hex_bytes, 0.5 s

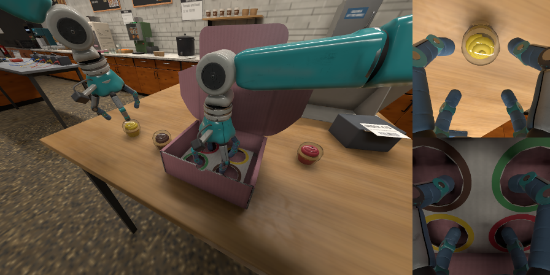R 26 262 274, 1 100 2, -30 -1 95, 75, tips 0 -44 123, 44 0 123, 0 44 123, -44 0 123. L -271 188 412, 2 97 25, -77 17 -61, 74, tips 0 44 123, 43 0 123, 0 -43 123, -43 0 123. Base. Head 5 36. Camera 1152, 0 58 81, 100 0 0

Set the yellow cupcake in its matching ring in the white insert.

81974A4EF7EB7F77E46978008008008008008008008008008008008008008008008008008006A2800800800800800800800800800800800800800800800800800
